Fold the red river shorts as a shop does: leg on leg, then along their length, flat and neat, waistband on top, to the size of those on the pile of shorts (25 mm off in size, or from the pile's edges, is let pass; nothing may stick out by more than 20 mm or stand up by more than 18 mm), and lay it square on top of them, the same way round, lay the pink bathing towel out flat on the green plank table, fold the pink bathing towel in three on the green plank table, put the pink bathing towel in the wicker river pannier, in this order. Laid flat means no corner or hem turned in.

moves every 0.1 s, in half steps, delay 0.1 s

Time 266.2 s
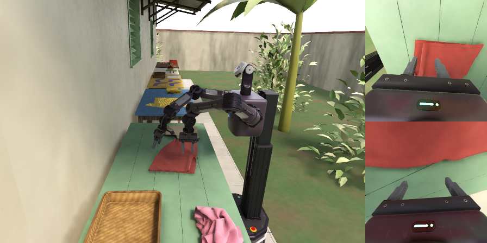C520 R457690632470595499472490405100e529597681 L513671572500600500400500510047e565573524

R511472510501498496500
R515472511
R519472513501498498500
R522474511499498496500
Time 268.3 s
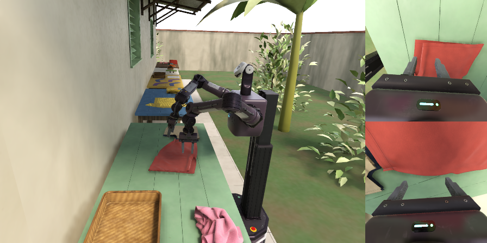C520 R482671642479598499478495403100e536580702 L513671572500600500400500510047e565573525

R538502512501498496500 L503512516e482520503
R549504516500496494500 L506518521500502500497e476532503
R555508518500494494500 L505522523
R559512519501494492500 L505522525499502502497
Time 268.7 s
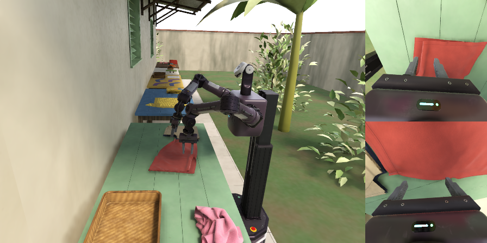C520 R490672644482598499480496402100e538579706 L514674575501600500401501510041e562577525

R559516519501496492500 L506522525
R555518518502496492500 L506524525500502500500
R554518515502494492500 L505524523
R552520515501494492500 L506524521500502500495
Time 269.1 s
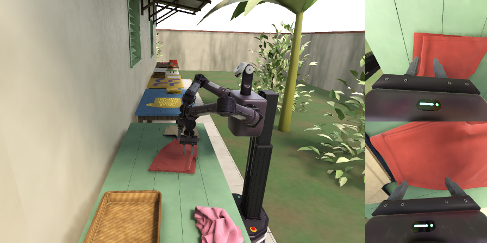C520 R502675648488599500483498401100e539581712 L515679580500600500401500512038e558579527

R548524514501494492500 L508524521
R546526513501494492500e501508509 L505524523
R544530512501494492500e499510508 L506526521
R542536512500496494500e498514508 L506524519
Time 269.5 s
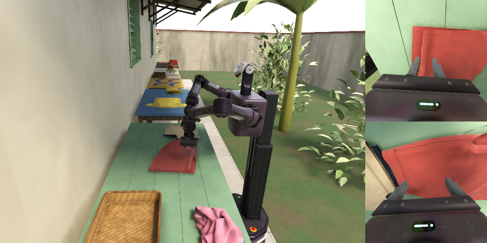C520 R513681651494600500488499401100e540583716 L515685585500600500401500513033e554582531

R537540510500496494500e494520504 L506522519
R530538510502496494500 L507520517500500500497
R525530508501496496500 L505516512
R516520503499498497500 L502510507
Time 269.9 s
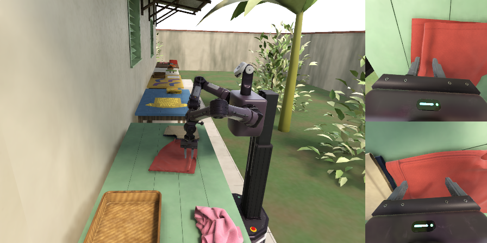C520 R521689654499600500491500400100e540586717 L517691589501600500401501513033e550585534

R508510501 L503504503
R504502501
hold
hold
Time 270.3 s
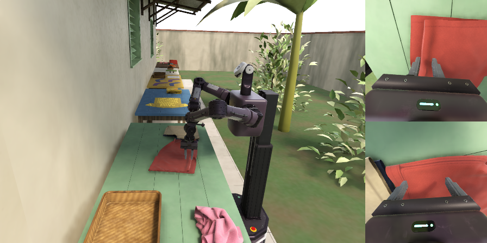C520 R523692654500600500492500400100e539588718 L517692590501600500401501513030e549586535

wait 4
L503498499
hold
hold
L503500499
hold
hold
R502502501 L502502501
R502506501 L504504499
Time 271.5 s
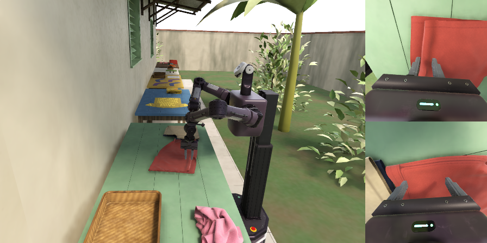C520 R523692654500600500492500400100e539588718 L517692590501600500401501513030e550586534

R502510501 L507508498501500503500
R503514499 L509512499501500504500
R504516499 L509516499
R504518501 L509518499499500502497
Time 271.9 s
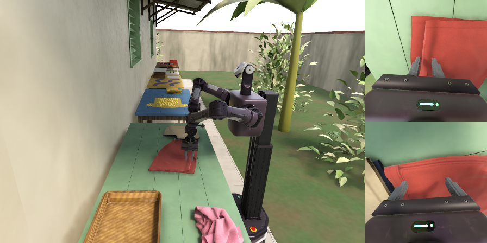C520 R523695654500600500492500400100e539589717 L518694589499600500401499513030e550587533

R502518501 L506518500499500502497
R502518501 L504518499499500504500
R502518501 L503518499
R502516501 L504518501
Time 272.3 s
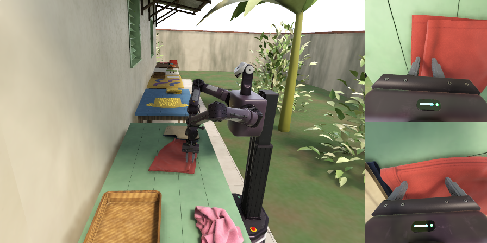C520 R523699654500600500492500400100e538592717 L519699589497600499401497513030e549589534

R502516501 L502518501e494506506
R503516499 L502516501
R503510499 L502510501
R502506501 L502506501
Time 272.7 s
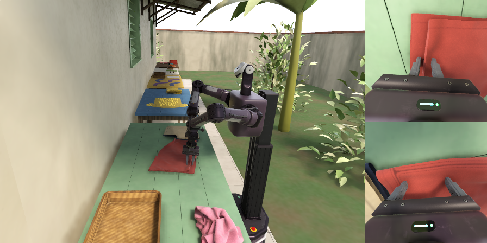C520 R523703654500600500492500400100e537594716 L519703589497600499401497513027e548591535

hold
hold
hold
L502500501500500500495
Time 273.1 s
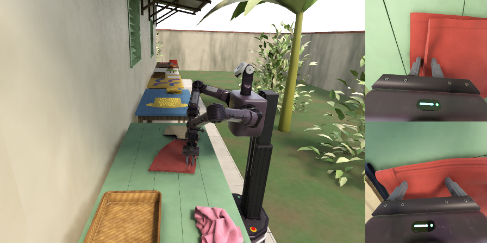C520 R523703654500600500492500400100e536595716 L519704589497600499401497513027e547591535

hold
hold
hold
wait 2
L502500501501500498496
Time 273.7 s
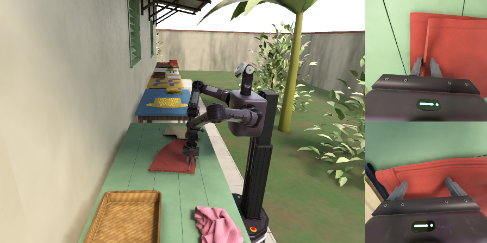C520 R523703654500600500492500400100e536595716 L519703589496600499401497513022e547591535

L500500500
L498500499500500500494
L496500501
L496500501500500500496
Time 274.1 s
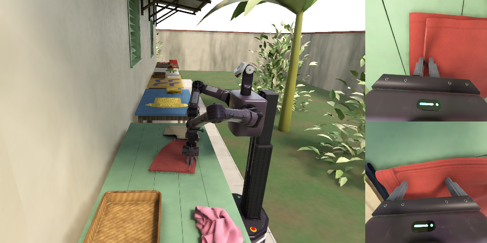C520 R523703654500600500492500400100e536595716 L518703589497600500401497513013e547591535

L497500501
L497502501500500500497
L496502501
L496502501
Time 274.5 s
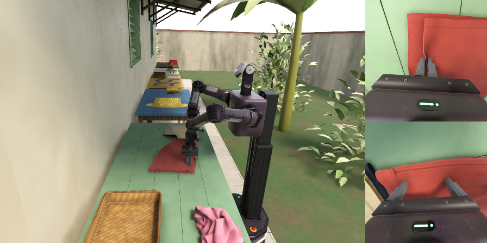C520 R523703654500600500492500400100e536595716 L517703589497600500401497513007e547592535

L496502501
L496500501
L496502501
L496502501
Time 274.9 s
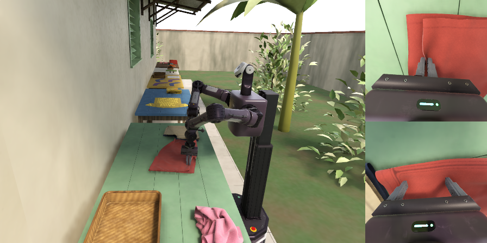C520 R523703654500600500492500400100e536595716 L516703590497600500401497513006e547592536

hold
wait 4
L502500501
R504502499 L503498499
R507502498 L504494499
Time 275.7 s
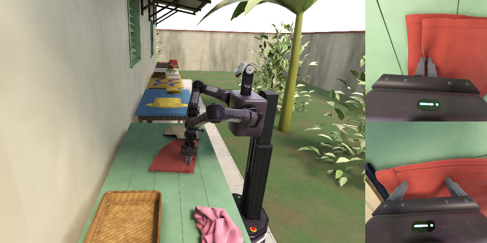C520 R523703654500600500492500400100e536595716 L516703590497600500401497513006e547592536

R509504499 L509492499
R513502498 L511492499500500500495
R515502499 L513492500
R515504499 L515494501
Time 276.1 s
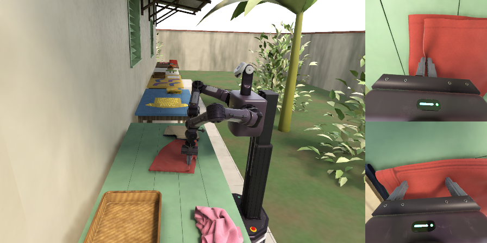C520 R524703654500600500492500400100e536595716 L517702589497600500401497513005e548591535

R515504499 L513498498
R517502499 L513498498
R517502499 L515498499
R516504501 L517498499
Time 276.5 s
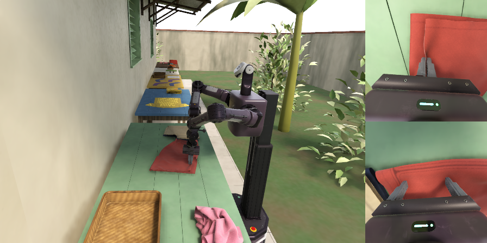C520 R526703654499600500492500400100e536595716 L520701589497600500401497513003e548591534

R516504501 L517500499
R517502499e498500493 L515500499
R517502499 L515500499
R513504500 L513500500
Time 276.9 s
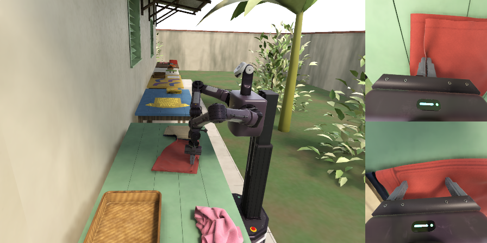C520 R529703654499600500492500400100e536594716 L523701589497600500401497513003e549591532

R510504501 L508498501
R508502501501500498500
hold
L502500501
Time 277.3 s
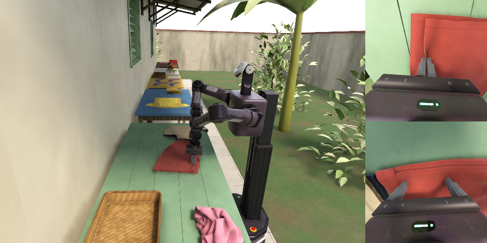C520 R530703654500600501493501400100e536594715 L524701589497600500401497513003e549590532

R504502501498500499500
hold
hold
R504496501
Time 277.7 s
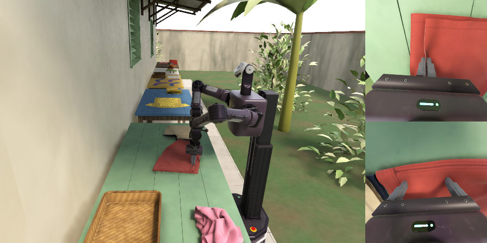C520 R530703654500600500493500400100e537594716 L524701589497600500401497513003e549591532

R502488501
R498474499
R496462499
R498458499
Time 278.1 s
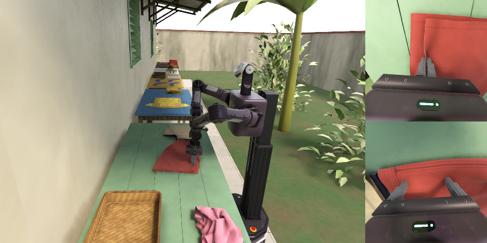C520 R530700654500600500493500400100e537593716 L524701589497600500401497513003e549591532

R496456501
R496458501
R498462499
R498470499
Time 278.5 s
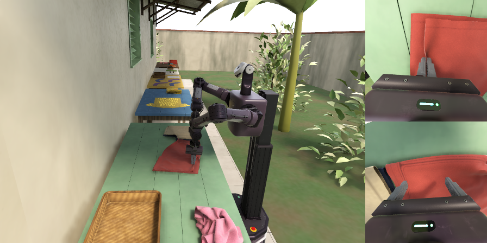C520 R529691654500600500493500400100e540588719 L524701589497600500401497513003e549591532

R497480501
R500488500
hold
hold
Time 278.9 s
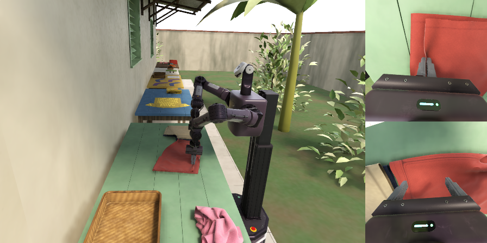C520 R528686654500600500493500400100e541586719 L524701589497600500401497513003e549591532

R502500501
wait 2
L503496499
L504494499
L504490499
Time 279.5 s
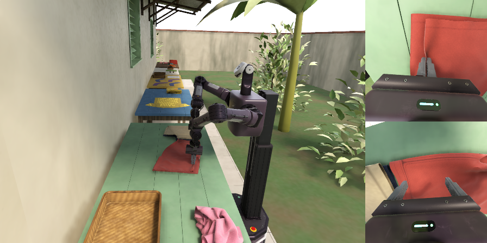C520 R528686654500600500493500400100e541586719 L524701589497600500401497513003e550590532

L506486500
L508486501
L508488501e502492501
L509492499e502492501
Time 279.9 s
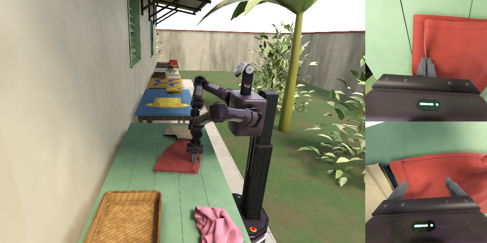C520 R528686654500600500493500400100e541586719 L525698589497600500401497513003e550589531

L511494499e503496499
Re499494496 L513496498e503498497
L515498499
L515498499
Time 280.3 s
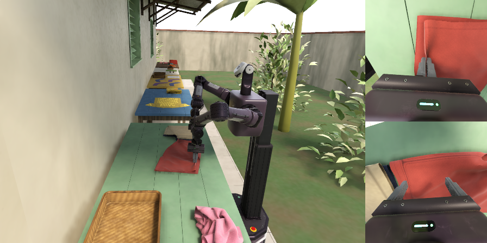C520 R528686654500600500493500400100e541585719 L528697589497600500401497513003e551588531

L517498499
L513498500
L509498499
hold
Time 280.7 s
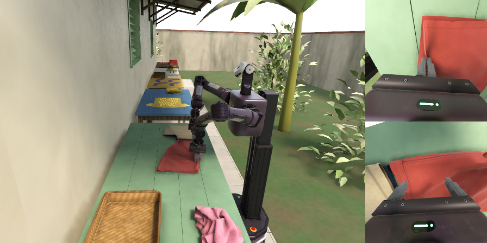C520 R528686654500600500493500400100e541585719 L530697588497600500401497513003e552588530

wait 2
L502500501
hold
L502502501
L504504499
L504508499
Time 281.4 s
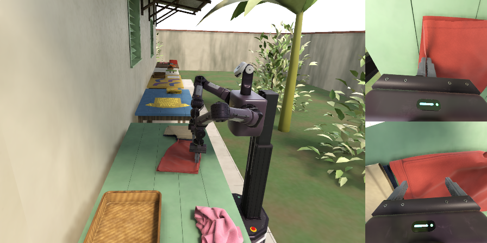C520 R528686654500600500493500400100e541585719 L530698588497600500401497513003e552588530

L506510500e497518497
L506512502e496526492
L504510499e497522495
L504508499
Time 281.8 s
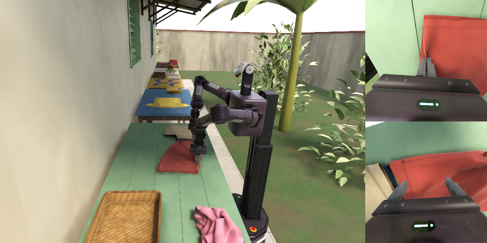C520 R528686654500600500493500400100e541585719 L531700588497600500401497513003e552591529

L504506501
hold
hold
hold
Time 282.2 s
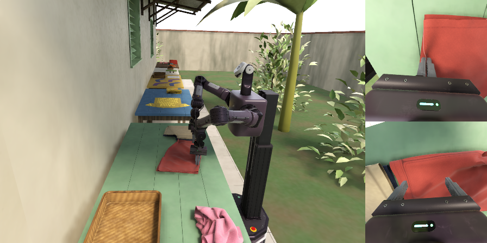C520 R528686654500600500493500400100e541585719 L531701588497600500401497513003e551593528

L503500499499500502510
L503500499499500502508
hold
hold
L502500501500500500517
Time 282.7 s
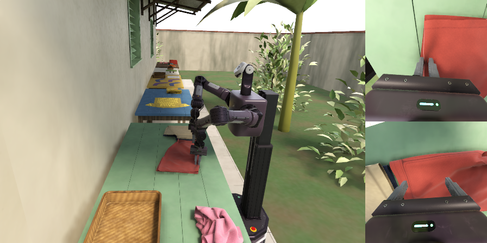C520 R528686654500600500493500400100e541585719 L532702588496600499401497513013e551593528

hold
L502498501
hold
hold
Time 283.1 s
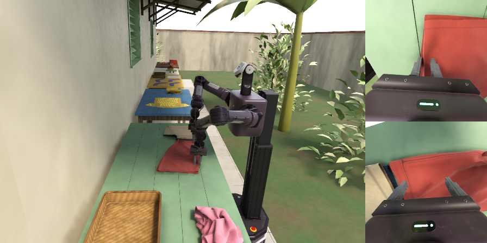C520 R528686654500600500493500400100e541585719 L532702588497600499401497513029e551593528

hold
L502498501500500500511
hold
hold
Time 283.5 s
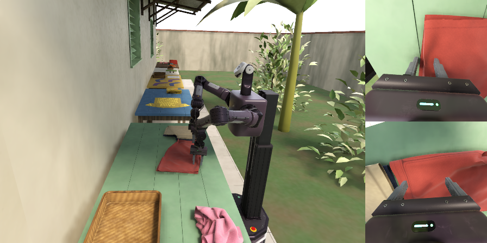C520 R528686654500600500493500400100e541585719 L532702588497600499401497513041e551593528

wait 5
R500496500500506500500 L502494501
R500494500500512500496 L502486501500502500503
R501490498500518500500 L502476501
R499486497500524500493 L502470501500502500505
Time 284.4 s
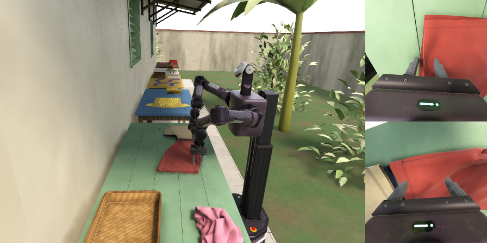C520 R528686654500600500488500401100e541585719 L531700588497600500401497513041e552592528

R497482497500530500500 L500466500500502500500
R499484497500532500500 L498464499500504500507
R499486497500534500497 L498466499500504500500
R499486497500534500494 L497470501500504500500
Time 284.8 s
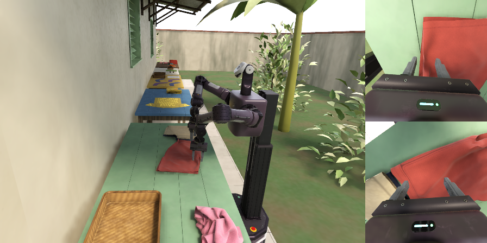C520 R527682653500600500467500406093e541585720 L531693588497600500401497515048e554589527

R499488496499532502500 L496472501500506500500
R500488494499532502497e498494493 L493474502500510500500
R500488494500534500500 L489474503500512500500
R498488493499534502500 L484474503500510500503
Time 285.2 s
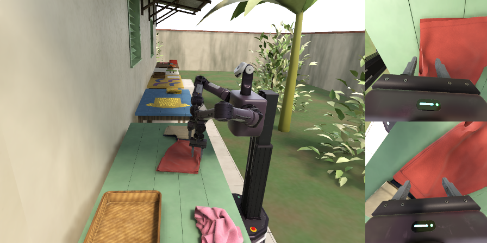C520 R526680652500600500444499417084e541584720 L530687588497600500402497521048e556586526

R500490494499532502500 L480476504498510499500
R500490494499532502495e499490489 L477476505498510499504
R500490494499534502500e501486485 L477476507500512500500
R501488492500534500497 L476476509500512500500
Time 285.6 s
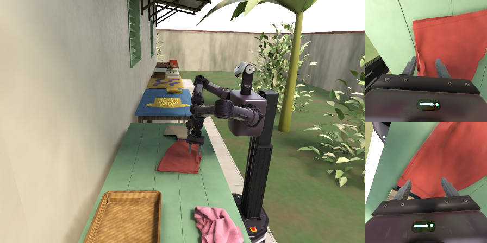C520 R526678650499600499424499435079e541583718 L525681589497600500404497528052e556583528

R501490492500532500500 L476480509500510500500e494484519
R499492491499532502500e497492489 L474482508499510502500
R501494492499532502500e497492489 L474484508499510502500
R501494492499532502495e497496491 L476486509500510500504
